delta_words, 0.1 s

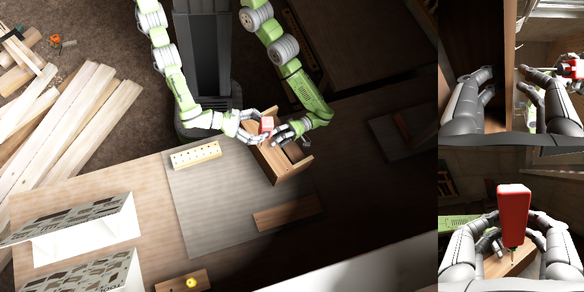R 133 1073 507, 98 16 -12, -12 -1 -99, 35, tips 19 -23 145, 18 28 147, -18 28 146, -18 -23 144. L 176 1248 528, -87 -1 -49, 0 -100 1, 24, tips 18 18 147, 18 -21 146, -18 -20 146, -18 18 147. Base. Camera 2208, -2 92 38, 100 2 0

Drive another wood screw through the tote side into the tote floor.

R down 11 away 1 tipaway 0 close 15t500537480i500445465m500446466r500548470 L right 0 close 2t500500500i500502500m500501500r500500500 B500500500
